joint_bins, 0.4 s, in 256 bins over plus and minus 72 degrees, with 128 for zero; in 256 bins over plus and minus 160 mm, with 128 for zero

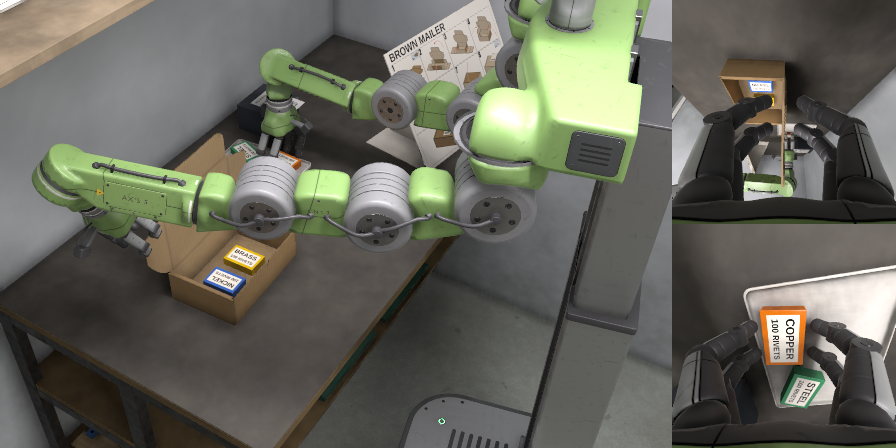R joints 13 32 35 26 37 -114 -49, 634 -326 24, 0 0 -100, 28 96 -1, 57, tips 19 -36 146, 18 37 146, -18 36 147, -18 -36 146. L joints 12 74 5 21 81 -139 -142, 691 216 217, -8 -46 -88, 99 -16 0, 26, tips 19 21 146, 18 -21 147, -18 -21 147, -18 21 147. Torso joints 685. Base. Camera 11 1127 1202, 24 -71 -66, -95 -32 0

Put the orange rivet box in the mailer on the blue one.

128 128 128 128 128 128 128 107 128 130 128 128 125 128 128 124 128 128 131 128 128 128 128 128 128 128 128 53 128 128 128 128 128 128 128 128 128 128 128 128 128 128 128 128
